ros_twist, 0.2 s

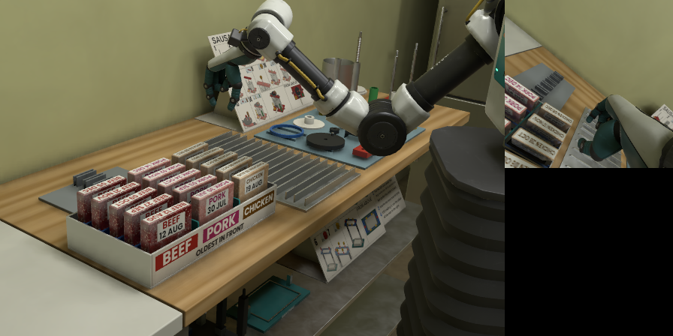R 562 -307 225, 1 0 -100, 88 -48 1, 19, tips 15 23 124, 15 71 126, 6 43 74, -10 41 66, -22 40 58. Base. Camera 383 1028 638, 7 -92 -39, -99 -10 6

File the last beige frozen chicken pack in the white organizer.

twist: {linear: {x: -0.169, y: -0.066, z: 0.097}, angular: {x: 0.00, y: 0.00, z: 0.00}}
gripper: {position: 0.019}
thumb: {thumb_x: 0.000, thumb_y: 0.000, thumb_z: 0.000}
index: {index_x: 0.000, index_y: 0.000, index_z: 0.000}
middle: {middle_x: 0.000, middle_y: 0.000, middle_z: 0.000}
ring: {ring_x: 0.000, ring_y: 0.000, ring_z: 0.000}
little: {little_x: -0.001, little_y: -0.006, little_z: 0.005}
cmd_vel: {linear: {x: 0.000, y: 0.000}, angular: {z: 0.00}}
